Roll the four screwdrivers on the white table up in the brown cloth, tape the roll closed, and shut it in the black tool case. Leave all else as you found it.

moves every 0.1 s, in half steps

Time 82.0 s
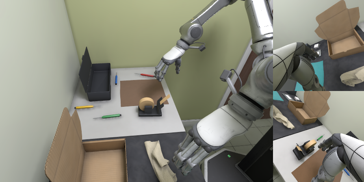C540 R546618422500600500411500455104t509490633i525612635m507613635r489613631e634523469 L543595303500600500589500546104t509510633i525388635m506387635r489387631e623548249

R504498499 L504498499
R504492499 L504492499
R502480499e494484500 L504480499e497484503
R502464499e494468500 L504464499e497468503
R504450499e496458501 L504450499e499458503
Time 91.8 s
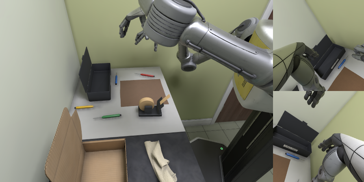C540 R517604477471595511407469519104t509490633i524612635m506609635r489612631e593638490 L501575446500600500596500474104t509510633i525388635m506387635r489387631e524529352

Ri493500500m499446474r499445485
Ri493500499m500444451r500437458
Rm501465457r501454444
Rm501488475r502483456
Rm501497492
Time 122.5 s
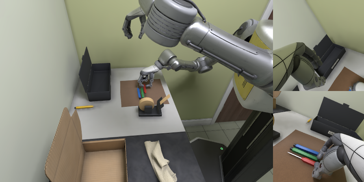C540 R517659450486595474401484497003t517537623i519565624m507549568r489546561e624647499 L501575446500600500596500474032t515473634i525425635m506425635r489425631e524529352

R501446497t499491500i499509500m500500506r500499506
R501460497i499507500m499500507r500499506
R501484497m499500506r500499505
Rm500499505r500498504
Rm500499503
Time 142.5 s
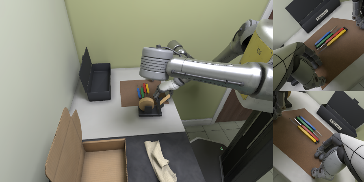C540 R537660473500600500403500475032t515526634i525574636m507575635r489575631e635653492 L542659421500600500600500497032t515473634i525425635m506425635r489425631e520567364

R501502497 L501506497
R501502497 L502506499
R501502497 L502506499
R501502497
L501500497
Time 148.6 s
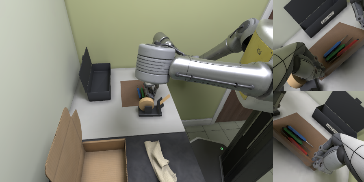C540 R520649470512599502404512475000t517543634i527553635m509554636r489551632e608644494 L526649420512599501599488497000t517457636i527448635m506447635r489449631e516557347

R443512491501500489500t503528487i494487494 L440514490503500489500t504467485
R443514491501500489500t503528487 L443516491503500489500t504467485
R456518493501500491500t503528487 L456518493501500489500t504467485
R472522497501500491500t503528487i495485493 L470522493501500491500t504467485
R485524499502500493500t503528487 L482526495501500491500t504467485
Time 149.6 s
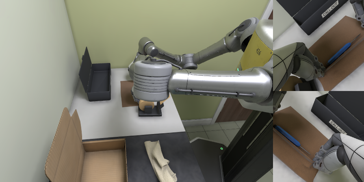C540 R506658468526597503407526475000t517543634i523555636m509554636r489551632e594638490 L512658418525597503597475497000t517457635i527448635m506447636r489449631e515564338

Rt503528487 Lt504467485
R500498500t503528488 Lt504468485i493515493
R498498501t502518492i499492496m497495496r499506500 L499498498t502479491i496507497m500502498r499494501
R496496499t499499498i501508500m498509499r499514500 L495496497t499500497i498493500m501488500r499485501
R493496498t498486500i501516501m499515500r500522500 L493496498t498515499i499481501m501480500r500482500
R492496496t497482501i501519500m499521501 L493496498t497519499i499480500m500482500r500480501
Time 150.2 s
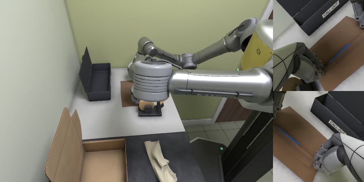C540 R505658469526597503407526475004t517542633i524562635m507561635r488564632e593638490 L511657418525597503597475497003t517458633i526441635m507437635r488436632e515564338

R492496496m499514500r500511500 L493496498t497518500i499482499m500487500r500489499
R493492498t499493500i500506499 L493494498t499507500i498492499m500495500r500494499
R489480499500500506500i500501500m500501499 L491482497500500506500i499498500
R487466498499500515500 L486468496500500513500
R482452497498500521500 L482452497498500520500
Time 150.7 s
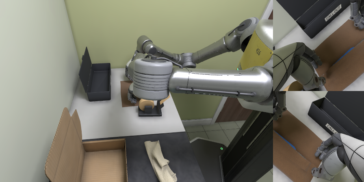C540 R501654468521598503405521475033t515526634i525575635m506575635r488575632e592637490 L507654418521598503598479497033t515474634i525424635m507425635r489425631e515561337

R482448495498500521500 L482446497497500522500t500499500i500501500
R488466495499500515500 L489464497499500515500
R497488499 L497488499500500506500
L499498498
hold
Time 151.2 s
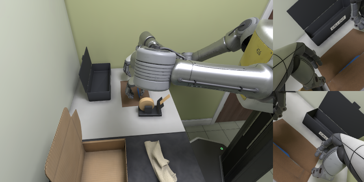C540 R498647468510599502404510475032t515526634i525575636m506575635r488575632e592636490 L504647417510599501599490497032t515473634i525425635m507425635r489425631e516555338

hold
hold
R504496499
L503500501
hold
hold
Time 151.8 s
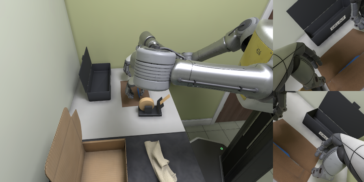C540 R498647468510599502404510475032t515526634i525575636m506575635r488575632e592636490 L504647418510599501599490497032t515473634i525425635m507425635r489425631e516555339

hold
R461516477499490509500 L456516508499510509500
R425536461497482518500 L418538518499518517500
R433550467499486515500 L427552515501516516500
R462552481499492509500 L458552507501510510500
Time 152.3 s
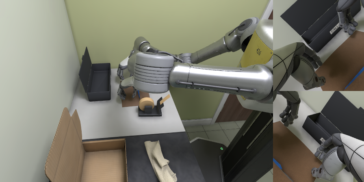C540 R487654462503600501406503466033t515526634i525575636m506575635r488575632e588636486 L491654420502600500599498488032t515473634i525425635m507425635r489425631e515560341

R489542493 L485540500
R501528497499500504500 L500528500
R504514499 L504516499
R501504497 L502504499501500502500
hold
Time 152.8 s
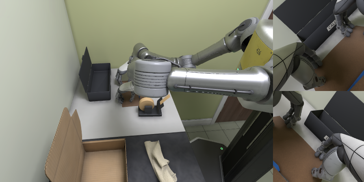C540 R485661461500600500406500465033t515526634i525575636m506575635r488575632e590638485 L489661421500600500599500486032t515473634i525426635m507425635r489425631e515565342

hold
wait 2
R500498500
L499498498i500499500
hold
hold
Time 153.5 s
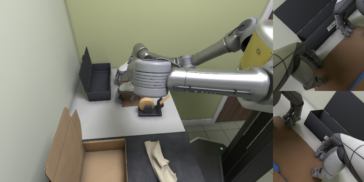C540 R485661461500600500406500465033t515526634i525575636m506575635r488575632e590638485 L489661421500600500599500486032t515473634i525425635m507425635r489425631e515565342

hold
R502498499 L502500499
R502500499 L502502499
R502502499 L502502499
R502504499 L502504499
R502506499
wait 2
Rt500501500
Rt500501501
Lm499500501
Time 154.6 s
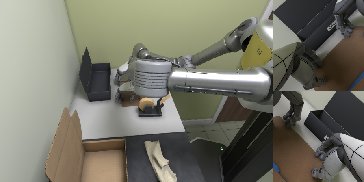C540 R485661461499600500406499465032t515526634i525574635m506575635r488575632e590638485 L489661421500600500599500486032t515473634i525425635m507425635r489425631e515565342

hold
R502504499t500503500i500496500m500497500r500496500 Lt500498500i500503500m500503500r500503500
R504504501t501506500i500495500m500495500r500494500 L506502498t501496500i500504500m500505500r500504500
R507502502i500495500 L508504498i500504500r500504500
R509504501t501506500i500494500m500495500r500494500 L508504498t501496500i500504500m500505500r500504500
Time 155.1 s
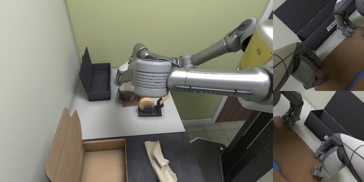C540 R485661462500600500406500465024t515531635i525571636m506571635r488570632e590638485 L490661421500600500599501486025t515471634i525429635m506429635r489428631e515565342

R509504501t501506500i500494500m500495500r500494500 L508504498t501497500i500504500m500505500r500504500
Rt501505500i500494500m500495500r500494500 L508504498t500497500i500504500m500505500r500504500
R507504502t501505500i499493500m500495500r500494500 L510504497t500497500i500504500m500505500r500504500
R507504502t501505500i499493499m500495500r500494500 L510504497t500497500i500504500m500505500r500504500
R509506501t501505500i499492499m500495500r500494500 L510506497t500497500i500504500m500505500r500504500
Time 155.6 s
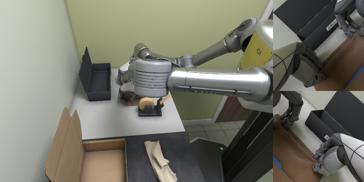C540 R486661462499600500406499465011t516537635i525565636m506564635r488562632e591639485 L491661421500600501599501486015t516466634i525434635m507435635r489434631e515565342

R509506503t501505500i500492499m500495500r500494499 Lt500497500i500504500m500505500r500504500
R508504504t501505500i500493500m500495500r500494499 L507506496t500497500i500504500m500505500r500505500
R507504502t501505500i499493499m500495500r500494500 L509506495t500497500i500504500m500505500r500505500
R507504502t501505500i499492498m500495500 L509506495t500497500i500504500m500505500r500505500
R508506504t501506500i499492498m500495500 L509506495t500497500i500504500m500505500r500505500
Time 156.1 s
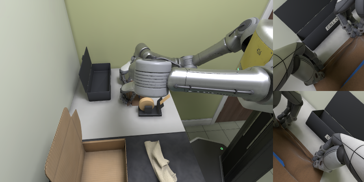C540 R488661462499600500406499465000t517544635i526557636m506557636r488552632e592640486 L492661421499600501599501486003t517461634i525441635m507442635r489441631e515565342

Ri499496499m500498499 Li500504500m500505500r500505500
R505506503t501513495i498493497m500495497 Lt500497500i500504500m500505500r500505500
Rt503525489i496486494m499491495 Lt500497501i500504500r500504500
Rt504532484i495483492m499488494 L505506496i500504499m499499500r500503500
Rt504532486 Lt500495499i499503499m499502499
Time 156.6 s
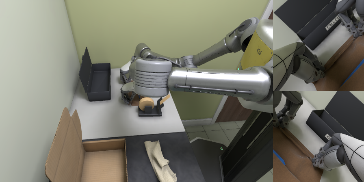C540 R489661462499600500406499465000t518546635i526552635m507556636r488551632e593640486 L493661421499600500599501486000t517459635i525445636m507446636r489448631e515565342

R503502503t504531486 L506504498t502484494i497510496m499507497
R507490502t504530486 L508492498t503475489i496515494m499511496
R513476502t503529486 L514478498t503471487i496517493m499511495
R517464501t503529486 L516466499t503471487
R519462500t503529486 L519462500t503471487
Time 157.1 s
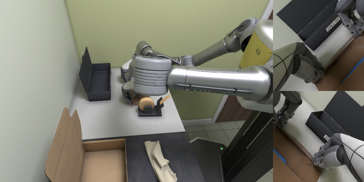C540 R491657463500600500406500465000t518549634i527554636m507556636r488551632e593639487 L495657421500600500599500487000t517457634i521444636m505448636r489449631e515562342

R523466501501500502500t503528486 L523466501499500503500t503472487i500519492m500510495
R528472502t503528486 L528472502t503472487
R530476503499500504500t503528486 L532478502499500504500t503472487
R532478502499500504500t503528486 L534480502499500504500t503472487
R534480502499500504500t503528486 L534480502499500504500t503472487
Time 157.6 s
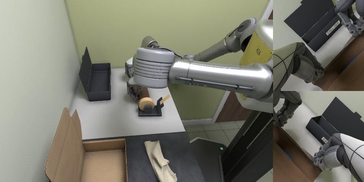C540 R498650464497600500406497466000t518549634i527554636m507556636r488551632e598641490 L502650421497600500599503487000t517457634i521444636m505449636r489449631e516557343

R532482500t503528486 L532480502499500504500t503472487
R519488500501500502500t503528486 L519488500t503472487
Rt503528486 Lt503472487
Rt503528486 L501500497t503472487
R501498497t503528486 Lt503472487
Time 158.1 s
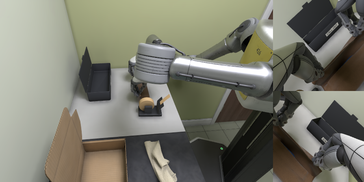C540 R502648464495600500406495466000t518549634i527554636m507556636r488551632e601642492 L506648422495600499599505487000t517457634i521444636m505449636r489449631e516555345

Rt503528486 Lt503472487
Rt503528486 Lt503472487
R504498499t503528486 L504498499t503472487
R519506500499500504500t503528486 L519504500500500506500t503472487
R537512503499500511500t503528486 L536512501499500511500t503472487
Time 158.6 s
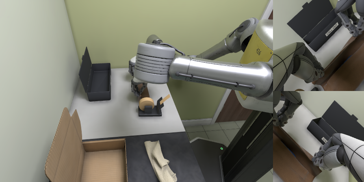C540 R503648464494600500406494466000t518549634i527554636m507556636r488551632e603643492 L507648422493600499599507487000t517457634i521444636m505449636r489449631e516555346

R544518505498500513500t503528486 L543518503497500511500t503472487
R539520502497500511500t503528486 L541520504497500511500t503472487
R527522500498500507500t503528486 L530522501499500509500t503472487
R519522500499500504500t503528486 L521522500500500506500t503472487
R516524499501500504500t503528486 L516524499499500504500t503472487
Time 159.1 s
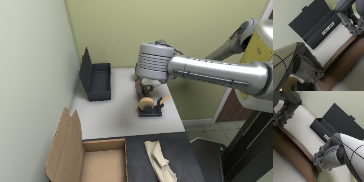C540 R511654465485599498407485466000t518548634i527554636m507556636r488551632e616649491 L516654423484599498598515486000t517457634i521444636m505449636r489449631e517560355

R514522498501498504500t503528486 L515524500499500504500t503472487
R510514499t503528486 Lt503472487
Rt503528486 L504502499t503472487
R501498497t503528486 Lt503472487
Rt503528486 Lt503472487
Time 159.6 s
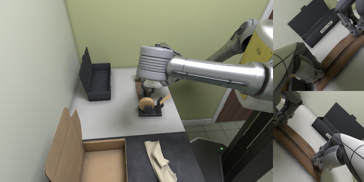C540 R513657465483599498408484465000t518548634i527554636m507556636r488551632e620651491 L517657423483598498598517486000t517457634i521444636m505449636r489449631e518563358

Rt503528486 Lt503472487
Rt503528486 L501498497t503472487
R501498497t503528486 Lt503472487
Rt503528486 Lt503472487
R499500496t503528486 Lt503472487
Rt503528486 Lt503472487
R501498497t503529486 Lt503472487
Rt503529486 Lt503472487
R504496499t503524489i495486494m499492496r500502500 L503498497t503476489i500517493m501506496r500498500
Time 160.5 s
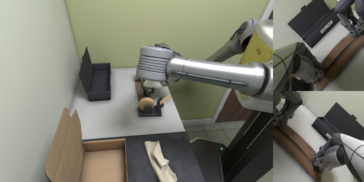C540 R513657465483599498408484465000t518549634i527554636m507556636r488551632e620651491 L517657423483598498598517486000t517457634i521444636m505449636r489449631e518563358

R506496500t500506496i497498498m499503498r500511501 L506498498t500492496i502504498m501494499r500492500
R510498499t497486499i499513500m499515499r500516500 L508498499t498510499i503487499m501485500r500480501
R510498499t497483500i499518500r500518500 L510498499t497517500i500482500m501482500r500483500
R510496499t496478501i500515500m500515501 L510496499t497520501i500481500m501486500r500490499
R510494499t498487501i499511500m500508501r500509500 L510496499t498511501i500489500m500489500r500492499
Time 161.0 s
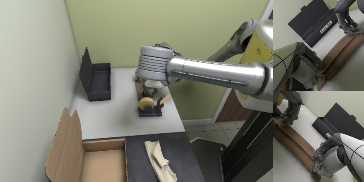C540 R515657465483599498408484465021t516533634i526570636m506570635r488570632e622651491 L519657423483598498598517486025t515470634i525428636m506431635r489431631e518563358

R510486499499500498500 L510486499501500497500t499503500i500497499m500494500r500494500
R512470498500500494500 L512470498501500491500
R512454498502500487500e462482512 L514454498502500487500t500499500
R515442500503500482500 L515444500503500482500
R512450498501500485500 L510452499501500485500
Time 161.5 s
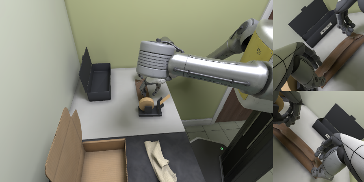C540 R518648466491600499407492465032t515527634i525575635m506575636r488575632e616648494 L523648424491600499599509487032t515474634i525425635m506425635r489425631e517557354

R506472498 L508476498
L504492499
hold
hold
Lt500501500i500498501m500501500
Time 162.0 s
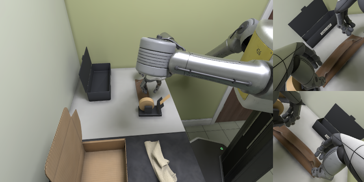C540 R519645466495600499406495465032t515527634i525575635m506575636r488575632e613646496 L523645424495600499599505486032t515474634i525425635m506425635r489425631e517554353

Lt499508502i499489503m499508496r500506498
Lt496521502i496476502m499523476r499523484
Lt495531500i495472500m500525459r500530465
Lt496527498i494474497m501516456r501525449
Lt498518497i495485497r501508460
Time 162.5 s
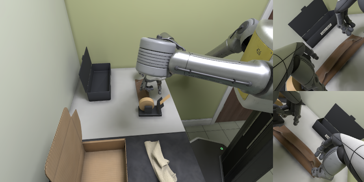C540 R519645466495600499406495465032t515527634i525575635m506575636r488575632e613646496 L523645424495600499599505486067t509505634i519392636m506452590r489458587e517554353

Lm501502488r501502479
Lm500502493r501501493
Lr500500496
R504498501501502502500 L506494494t501495501i500503501m500500497
R508498504499502504500 L515486489501498502500t501491501i499506501
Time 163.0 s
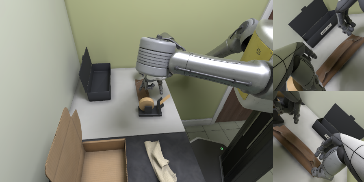C540 R519645466494600499406494466032t515527634i525575635m506575636r488575632e614646495 L524644423494600499599505487070t509507634i517390635m507453580r489456572e517554353

R509496508498502507500 L523478486501496504500t502489501i500509501r500500499
R509494510498502507500 L525476486t502490500i500510500
R512496511498502507500 L524478484501496502500t501491500i500510500
R509496510498502507500 L522478484499496503500t502491500i500510500
R509496510498502507500 L523476486499496503500t502490500i500511500
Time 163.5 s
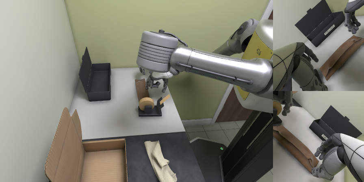C540 R521644469487599497406487468032t515527634i525575635m506575636r488575632e619648496 L530638420492600499599508490046t512492634i516406636m507453580r489457571e518551354

R509496510499502509500 L525476486501498502500t502490500i500511500
R509496510499500509500 L524478484501498504500t502491500i500511500
R511498509498502507500 L522478484499496504500t502491500i500510500
R509496510496502508500 L522476484t501492500i500511500
R509496510496502508500 L525476486501496502500t501493500i500506500
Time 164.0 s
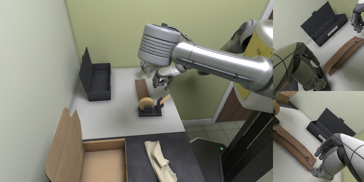C540 R523644473480598495407479470032t515527634i525575635m506575636r488575632e625649496 L536632416489599500599511493024t514478634i516423636m507453580r489457571e519547355

R509496510498502507500 L524478484501496502500t501493500i500506500
R511496509498502507500 L524478484499498503500t500500499i500505499
R511498509498502507500 L524478484499498503500t500491498i501515497m500500498r500500498
R509498510499502509500 L522478484501496504500t500499500i500502500m499500500r500499500e511466515
R509496510499502509500 L522478484501496504500t500498501m500500501r500500501e521450525
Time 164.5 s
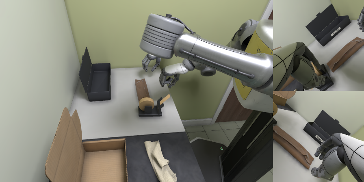C540 R525643475474596493408473472032t515527634i525575635m506575636r488575632e632651495 L542627413487599500599513495011t515471633i517434634m507453579r489456570e521542358

R509496510498502507500 L524476484499496503500t499500500i500498500m500500501r500500501e522444524
R511496507498502507500 L524478482499496503500t500489498i501510497m500500498r500500498e521452520
R509496508498502507500 L519482481501496502500t500498500i499499500m500500499r500500499e519460515
R509496510498502507500 L512490479501496504500t500501501r500500501e514472510
R509498510498502507500 L503498476499496504500m500500501e508482506
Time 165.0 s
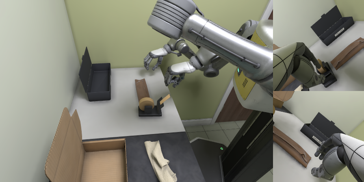C540 R527643479467594491410465474032t515527634i525575635m506575636r488575632e637653495 L546623408483599500599517499011t515469634i516430635m507453579r489456571e526530364

R509498510499502509500 L500506473499496504500m500500501r500500501e503492503
R509496510497502509500 L497508472501494504500
R511496509496502508500 L497508472501494504500
R509496508498502507500 L497506472499496504500e503496503
R508498506 L499504477499496504500e506490506
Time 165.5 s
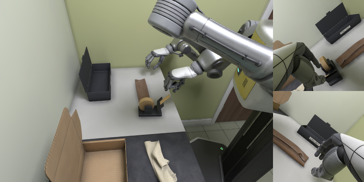C540 R529642482460591490412459477032t515527634i525575635m506575636r488575632e644654493 L545625401479598500598521504013t515470634i516429635m507453580r489456572e527529365

R505498503499500503500 Le503494503
hold
hold
hold
R501496497
hold
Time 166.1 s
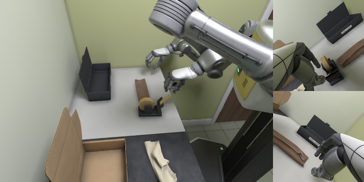C540 R529642482459591489412458477032t515527634i525575635m506575636r488575632e644654493 L545625401479598499598521504013t515470634i516429635m507453580r489456572e528528365

R501496497
hold
hold
L497518497
L492534496
R501498497 L492536496
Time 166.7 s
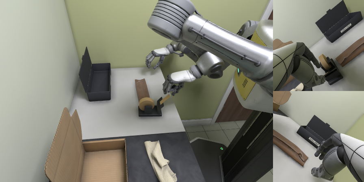C540 R529642482459591489412458477032t515527634i525575635m506575636r488575632e644654493 L545629401479598499598521504013t515470634i516429635m507453580r489456572e527531366

L495528497
L497524499
L497522497
L499514496
hold
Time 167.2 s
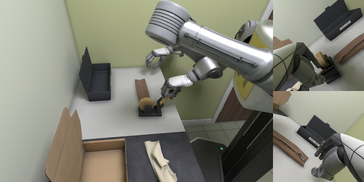C540 R529642482459591489412458477032t515527634i525575635m506575636r488575632e644654493 L543635400479598499598521504013t515470634i516429635m507453580r489456572e525537368

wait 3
Lt500497500i500501500
Lt501494500i500504500
Lt501494500
Lt501495500i501504500
Lt501495500i501504500
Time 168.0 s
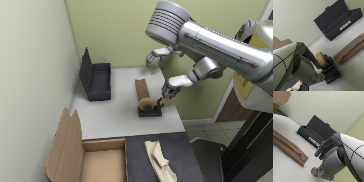C540 R529642482459591489412458477032t515527634i525575635m506575636r488575632e644654493 L543635400479598499598521504006t516465634i516432635m507453580r489456572e525537368

Lt501496500i501504500
Lt501495500i500504500
Lt501496500i500504500
Lt501496500i500504500
Lt501496500i501505500
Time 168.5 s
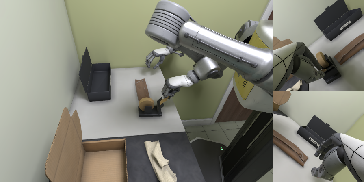C540 R529642482459591489412458477032t515527634i525575635m506575636r488575632e644654493 L543635400479598499598521504000t517458634i517439635m507453580r489456572e525537368

Lt501496500i501505500
Lt501496500i501505500
Lt501495500i500505499
Lt501494499i500507498
Lt501495499i500504499
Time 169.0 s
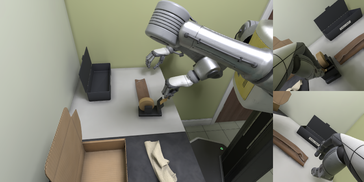C540 R529642482459591489412458477032t515527634i525575635m506575636r488575632e644654493 L543635400479598499598521504000t517456636i517442636m507453580r489456572e525537368

Lt501491497i502510497m500500499r500500499
Lt502485495i503515495m500500496r500500497
L499498498t502481493i503519493
L493488498t502482493m500500497r500500497
L487476498t502482493m500500497r500500497
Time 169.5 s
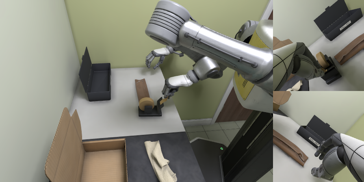C540 R529642482459591489412458477032t515527634i525575635m506575636r488575632e644654493 L542634400479598499598521504000t517456636i517442636m507453576r489456569e525536367

L484470497t502481493m500500497r500500497
L484466497t502481493m500500497r500500497
L485458499t502481493m500500497r500499497
L485452499t502481493m500500497r500499497
L484444497t502481493m500500497r500499497
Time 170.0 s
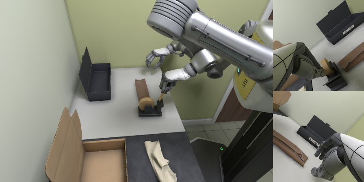C540 R529642482459591489412458477032t515527634i525575635m506575636r488575632e644654493 L537625400479598499598521504000t517456635i518443636m507453572r489456564e526526358

L486446496t502481493m500500497r500499497
L493466498t502481493m500499497
Lt502481493r500499498
Lt502481493r500499499
Lt502481493
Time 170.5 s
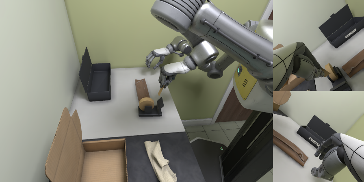C540 R529642482459591489412458477032t515527634i525575635m506575636r488575632e644654493 L535618400479598499598521504000t517456635i518443636m507452568r489454560e528520353

Lt502481493
Lt502481493
L501498496t502481493
L503498495t502481493
Lt502481493
L501500497t502481493
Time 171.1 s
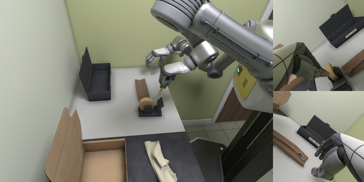C540 R529642482459591489412458477032t515527634i525575635m506575636r488575632e644654493 L536618400479598499598521504000t517456635i518443636m507452568r489454560e528520353

Lt502481493
Lt502481493
L490504522501498502500t502481493
L466512565499496509500t502481493
L449524596499496515500t502481493
L446536606499496517500t502481493
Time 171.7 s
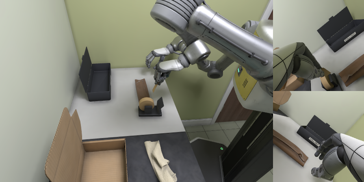C540 R529642482459591489412458477032t515527634i525575635m506575636r488575632e644654493 L529621412474596497596527506000t517456635i518443636m507452568r489454560e528525362

L449546603501494516500t502481493
L451554597501494516500t502481493
L454562592501496516500t502481493
L455570590501496516500t502481493
L467556567502496512500t502481493
